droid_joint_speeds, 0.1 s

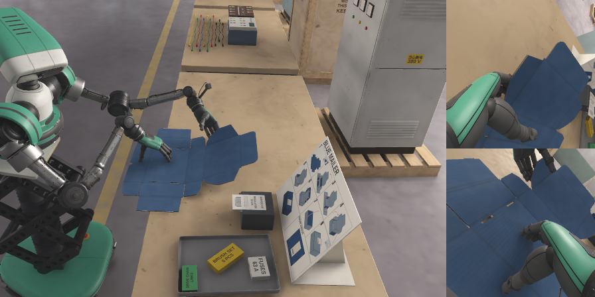R joints 48 13 -47 111 16 -96 40, 497 20 17, -1 0 -100, 97 23 -1, 96, tips 15 -10 124, 21 103 125, 3 102 124, -12 105 122, -28 102 103. L joints 64 14 -12 54 60 -72 65, 727 119 82, 6 -96 -26, -72 -22 65, 85, tips 15 3 124, 21 -100 124, 4 -96 125, -12 -97 122, -28 -97 106. Torso joints 204. Base. Camera 744 -1351 1012, 2 83 -56, 100 0 4

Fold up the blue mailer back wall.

[0.00, 0.00, 0.00, -0.01, 0.00, 0.00, 0.00, 0.00, 0.000, 0.000, 0.000, 0.000, 0.000, 0.000, 0.000, 0.000, 0.000, 0.000, 0.000, 0.000, 0.000, 0.000, 0.000, -0.08, 0.07, 0.17, 0.04, 0.54, -0.39, -1.02, 0.13, 0.000, 0.000, 0.000, -0.002, 0.011, 0.004, 0.000, 0.000, 0.000, 0.000, 0.000, 0.000, 0.000, 0.000, 0.000, 0.000, 0.000, 0.000, 0.00]
